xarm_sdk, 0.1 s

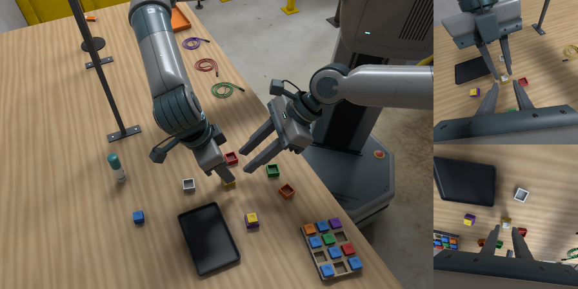R 584 -338 59, -22 26 -94, -78 -63 0, 34. L 554 -291 84, 27 -54 -80, -90 -44 0, 41. Camera 1004 -203 718, -58 -21 -78, -30 95 -3
right.set_servo_cartesian([584.0, -337.5, 58.5, 179.8, 20.0, -51.1])
right.set_gripper_position(228)
left.set_servo_cartesian([554.4, -291.4, 84.4, 180.0, -37.0, -63.6])
left.set_gripper_position(274)

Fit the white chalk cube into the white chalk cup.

right.set_servo_cartesian([584.3, -336.6, 36.1, 179.9, 20.0, -51.1])
left.set_servo_cartesian([554.6, -291.4, 84.3, 179.9, -36.9, -63.6])
